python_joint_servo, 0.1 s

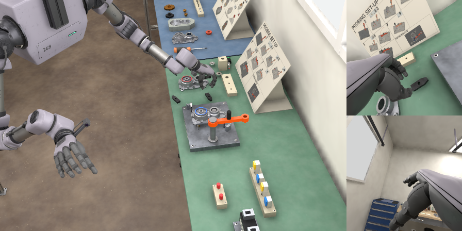R joints 2 25 129 146 50 -109, 569 -331 465, 88 -15 -44, 32 -50 80, 96, tips 15 -12 123, 26 105 124, 5 106 125, -16 106 122, -40 102 103. L joints -19 36 80 -2 -47 76, 321 604 62, 0 0 -100, -52 -85 0, 32, tips 15 -23 124, 23 -70 125, 5 -70 125, -11 -40 66, -27 -38 60. Torso joints 681. Base. Camera 1291 -741 1333, -50 56 -66, 78 62 -7
right.servo_j([0.036, 0.439, 2.250, 2.552, 0.872, -1.899])
right.gripper.move(0.096)
right.move_thumb(0.015, -0.012, 0.123)
right.move_index(0.026, 0.105, 0.124)
right.move_middle(0.005, 0.106, 0.125)
right.move_ring(-0.016, 0.106, 0.122)
right.move_little(-0.040, 0.102, 0.103)
left.servo_j([-0.327, 0.630, 1.401, -0.036, -0.815, 1.331])
left.gripper.move(0.032)
left.move_thumb(0.015, -0.023, 0.124)
left.move_index(0.023, -0.070, 0.125)
left.move_middle(0.005, -0.070, 0.125)
left.move_ring(-0.011, -0.040, 0.066)
left.move_little(-0.027, -0.038, 0.060)
torso.move(0.681)
base.move(0.000, 0.000, 0.000)

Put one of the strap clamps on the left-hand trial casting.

left.servo_j([-0.286, 0.591, 1.355, -0.069, -0.800, 1.311])
left.move_thumb(0.015, -0.024, 0.124)
left.move_ring(-0.011, -0.041, 0.066)
left.move_little(-0.027, -0.037, 0.060)
